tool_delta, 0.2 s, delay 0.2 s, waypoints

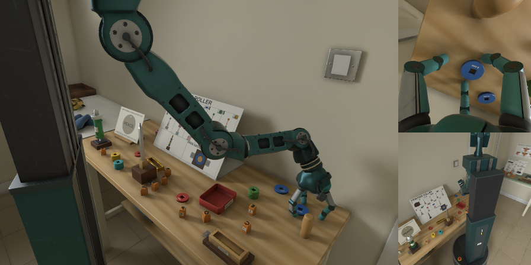R 361 554 629, 2 100 -2, -77 2 64, 74, tips 0 -45 153, 39 23 153, -39 23 153. Base. Camera 1351, 1 41 91, 100 -2 0

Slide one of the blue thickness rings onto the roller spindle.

R500500503500500499477t500513500i489494500m510494500 B500500499
